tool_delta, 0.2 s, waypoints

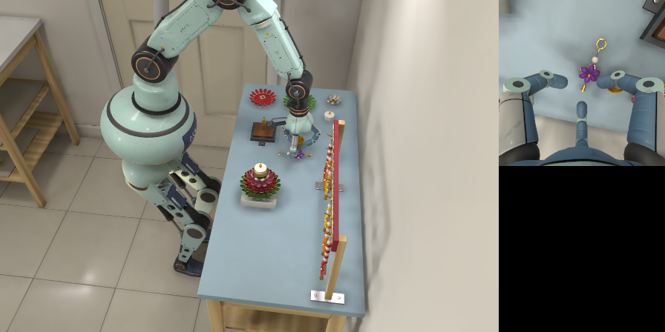R 160 1088 1100, 6 100 -4, 33 1 94, 47, tips 0 -31 133, 28 16 133, -27 16 133. Base. Camera 1145, 0 73 68, 100 1 0

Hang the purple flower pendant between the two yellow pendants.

R504512512497507478501t500499500i500500500m500500500
